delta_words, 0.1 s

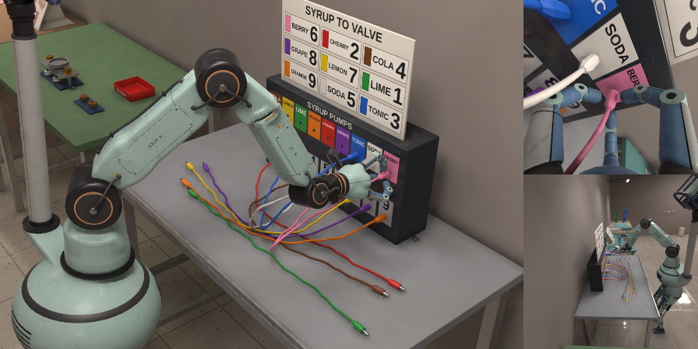R 302 898 1457, 78 20 59, 60 -50 -62, 30, tips 0 -23 133, 20 12 132, -20 12 132. Base. Camera 1101, 0 52 85, 100 0 0

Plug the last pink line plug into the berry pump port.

R down 1 near 1 close 6t500505500i496498500m504498500 B500500500
